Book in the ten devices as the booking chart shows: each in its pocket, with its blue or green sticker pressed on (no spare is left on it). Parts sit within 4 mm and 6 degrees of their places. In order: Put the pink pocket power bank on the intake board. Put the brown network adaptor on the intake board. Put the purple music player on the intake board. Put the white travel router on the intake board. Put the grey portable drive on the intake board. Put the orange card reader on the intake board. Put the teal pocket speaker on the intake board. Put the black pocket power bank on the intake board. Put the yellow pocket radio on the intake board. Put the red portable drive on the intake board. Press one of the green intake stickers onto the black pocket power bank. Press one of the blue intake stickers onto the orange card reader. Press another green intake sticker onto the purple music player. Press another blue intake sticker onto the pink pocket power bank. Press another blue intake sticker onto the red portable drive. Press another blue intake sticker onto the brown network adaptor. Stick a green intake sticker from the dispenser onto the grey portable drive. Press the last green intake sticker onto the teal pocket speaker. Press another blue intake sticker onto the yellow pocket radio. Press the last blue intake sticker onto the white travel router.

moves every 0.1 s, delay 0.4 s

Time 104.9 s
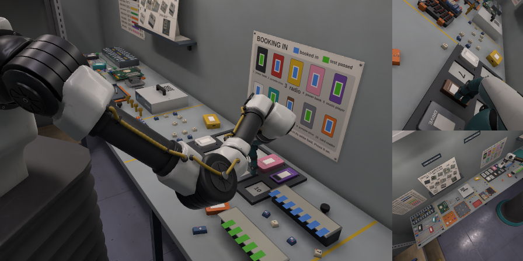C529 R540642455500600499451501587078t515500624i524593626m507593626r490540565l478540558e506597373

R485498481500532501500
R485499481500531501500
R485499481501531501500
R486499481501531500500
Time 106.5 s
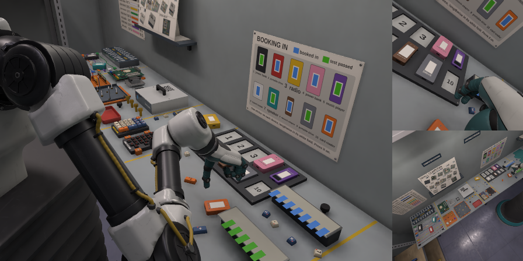C529 R520634422501600501593499537077t515501624i524593626m507593626r490540566l479539560e489604333

hold
hold
hold
R499499502
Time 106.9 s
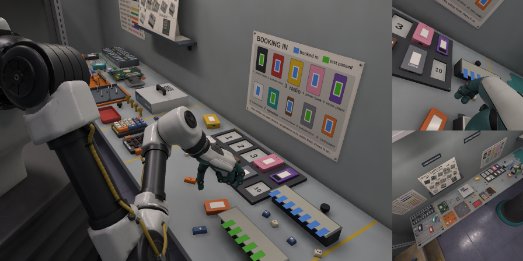C529 R518635418500600500598500518077t515501624i524593626m507593626r490540566l479539560e477613339

R500499503
hold
R499499502
hold
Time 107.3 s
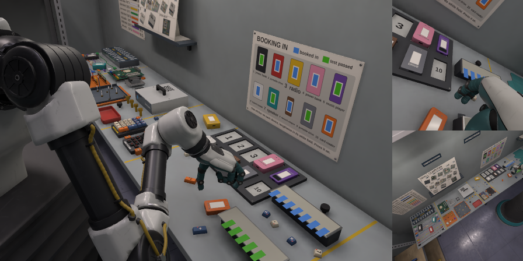C529 R518635418500600500598500518077t515501624i524593626m507593626r490540566l479539560e477613339

hold
R498513503500501499500t500499500i500501500m500501500
R498527504500502500500
R497536504
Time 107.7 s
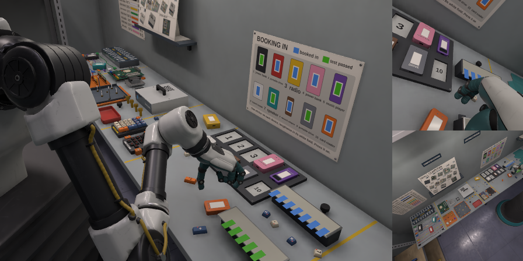C529 R518635419500600500598500519077t515501624i524593626m507593626r490540566l479539560e477613340

R498534503
R499529501
R499520500
R499511500
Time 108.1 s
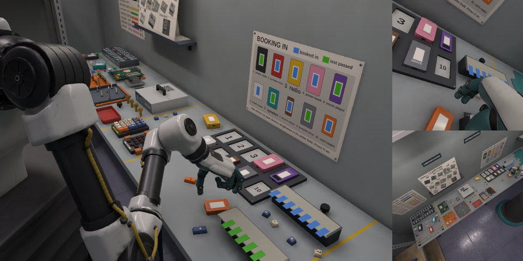C529 R517642419500600500599500517079t515500624i524594626m507594626r490540566l479539560e471616341

hold
hold
hold
hold
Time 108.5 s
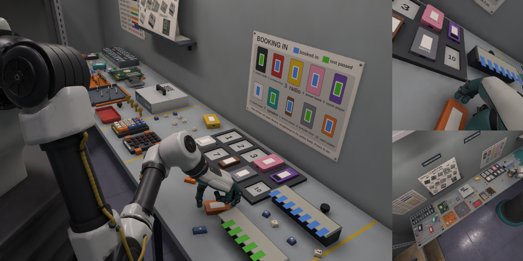C529 R517652420500600500599500517079t515500624i524594626m507594626r490540566l479539560e465618341

hold
R500498500
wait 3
Rt500506500i500496500m500495500
hold
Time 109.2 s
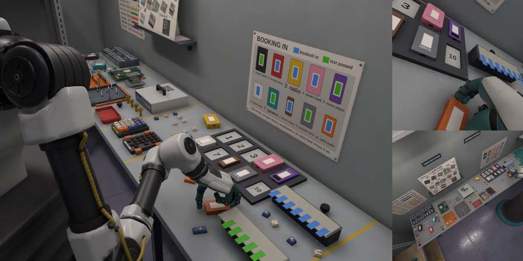C529 R517653420500600500599500517079t515500624i524594626m507594626r490540566l479539560e464618341

Rt500506500m500495500
Rt500505500i500496500m500495500
Rt500505500m500495500
Rt500505500i500496500m500495500
Rt500500501i500496500m500501500
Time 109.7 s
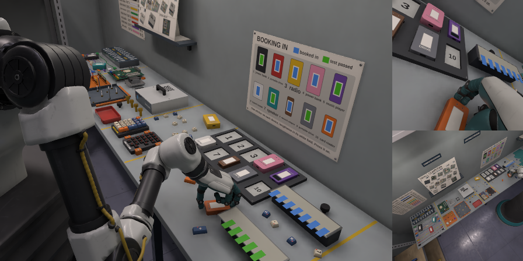C529 R517653419500600500599500517070t515505624i524590626m507590626r490540566l479539560e465618341

Rt500509500i500497500m500496499r500500499
Rt501528497i499489500m499487498r500500497l500500498
Rt503544489i498481498m499479495l500500497
R499496501t504547487i498478497m499477494r500500497l501500497
R499484501t504546487i498476497m500475494r500500497l501501497
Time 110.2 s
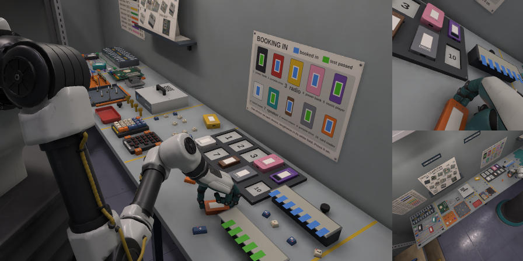C529 R517653419500600500599500517066t515506624i524587626m507587626r490540566l479539560e465618341

R500470502i499475497r500500497
R505460504500498499500r500500497l500500498
R513458509500495500500t504545483i498474495m499473493r500500497l500500498
R527468517499491500500t502517492i499484495m499484496l500500498
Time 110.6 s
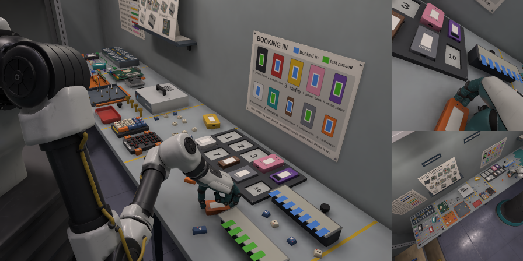C529 R517653419500600500599500517062t515510624i523587626m506586625r490540563l479539557e465618341

R537482524499488500500t496478512i502504503m500506506r500500506l500500505
R529493519500490500500t497478512i502503503m501506507
Rt497482510i501502503m501505506
R500498502t499497503i500497501l500500502
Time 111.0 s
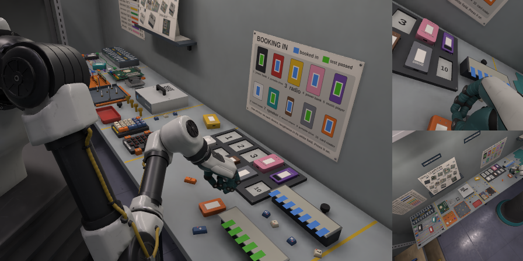C529 R520639421500600500598500520000t519554612i522562622m506561619r490540560l479539554e475615341

Rt500503501i500494500m500495500
Rt500505500i500493500m500494500
Rt500505500i500493500
R499499501t500501500i500498500m500500499
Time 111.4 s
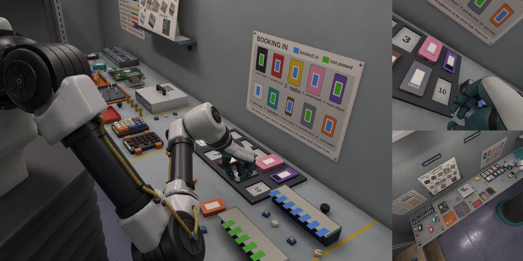C529 R531635428500600500595500532013t515536624i524565626m506562625r490540565l479539559e491607343

R493499498500499500500t500483500i500514499m500515500
R483499493500498500500t500470500i500527500m500525500
R473499487500496500500t500462500i500529501m500529501
R465499483500495500500i500525500m500525500
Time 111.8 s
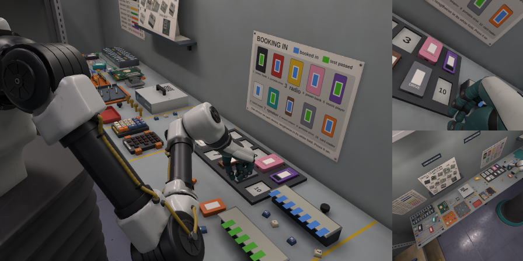C529 R530635428500600500595500532002t515540625i524557626m506556626r490540566l479539560e491606343

R466499483500495500500t500486499i500514499
R472499486500496500500
R483499493
hold
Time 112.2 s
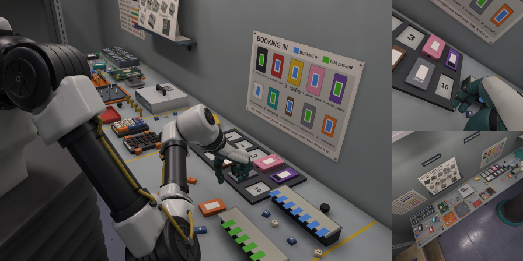C529 R525635425500600500594500534050t515514625i524580626m506579626r490540566l479539560e488607339

hold
hold
R499499501
Rt500497500i500502500m500502500
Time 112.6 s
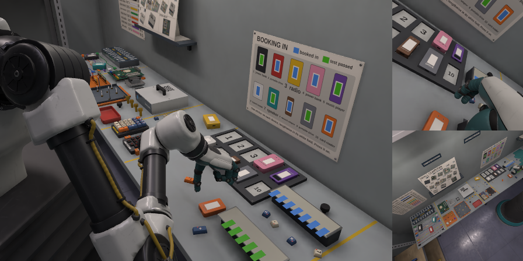C529 R514635419500600501592499539078t515500624i524594626m506594626r490540566l479539560e480608332

Rt500488499i499509500m500513500
hold
Ri500508499
hold
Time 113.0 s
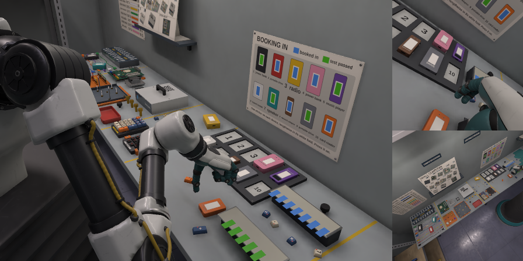C529 R514635419500600500592500539079t515500624i524594625m506594626r490540566l479539560e480608332

hold
hold
hold
hold
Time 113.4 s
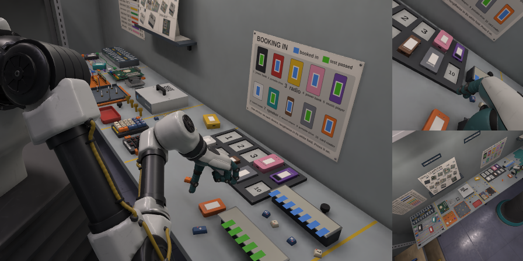C529 R514635419500600500592500539096t515488623i524604625m507607626r490540566l479539560e480608332

R499513502499500500500t500504501i500498501m500497500
R498527502499501500500t500509501i500490500m500488499
R498536501m500488500
R498535501500501500500t500506500i500497499m500495500
R499529500t500502500i500501500m500499500
R499521500t500508501i500497501m500496500r500501499l500500499
R500511500t500501500i500499500m499500500r500500501l501500500
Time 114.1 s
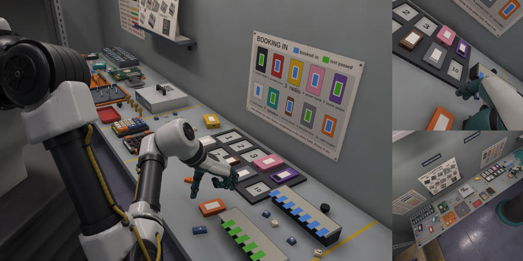C529 R514642419500600500592500539088t515495624i524596626m506599625r490540566l479539560e474611333

Rt500506500i500497500m500498500r500501500
Rt500498500i500501500m500501500r500500501l500500501
Rm500499500
Ri500501500
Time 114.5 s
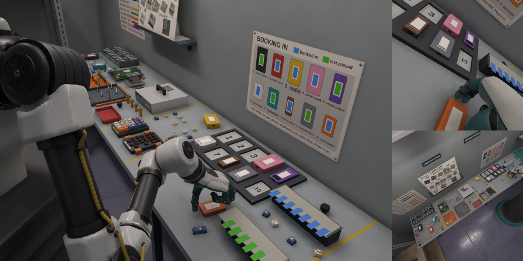C529 R514653419500600500593500538078t515501625i524594626m506594625r490540565l479539559e466615333

Rt500503500i500497500m500495500
Rt500503500
Ri500496500m500495500
Rt500503500i500496500m500495500
Rm500495500
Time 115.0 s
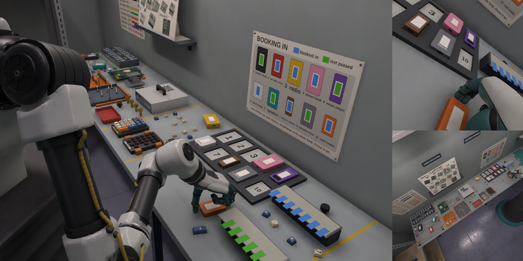C529 R514653419500600500593500538079t515500625i524594626m506594625r490540566l479539560e466615333

Ri500496500m500495500
Rt500503500i500496500m500495500
Rt500498500m500501500
Ri500496500m500501500
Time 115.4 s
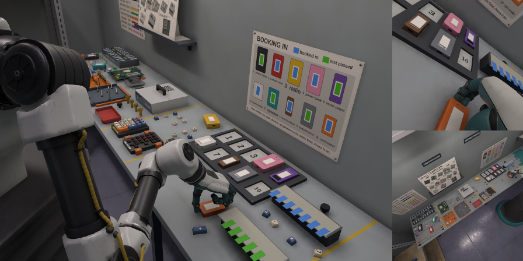C529 R514653419500600500593500538069t515504625i524589626m506587625r490540566l479539560e466615333

hold
Ri500501500m500499500
Rt500514500i500496500m500493499r500500498l500500498
Rt501527498i499489499m500487498r500500497
Rt502534496i499484498m500484497l501500497
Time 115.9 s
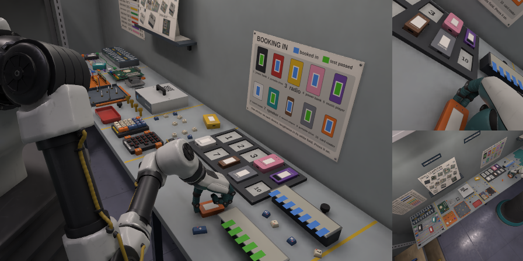C529 R514653419500600500593500538067t515503625i524585626m506586625r490540566l479539560e466615333

R499492501i499483498m500484496r500500497
R499480501t502533495i499481498m500482496r500500497l501501497
R501467502
R504459504500499500500r500500497l500500498
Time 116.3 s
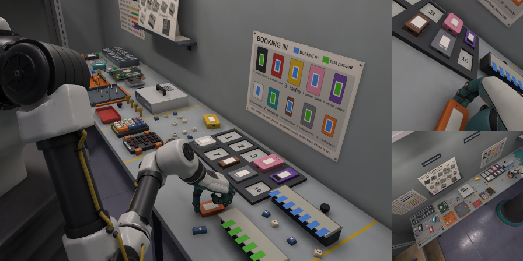C529 R514653419500600500593500538063t515506625i524584626m506584625r490540564l478539559e466615333

R513462509500498500500i498483497m499483496l500500498
R526471517499496500500t502534494r500500497l500500498
R536483523499495500500
R542491526500495500500i499483498r499501498l500501498
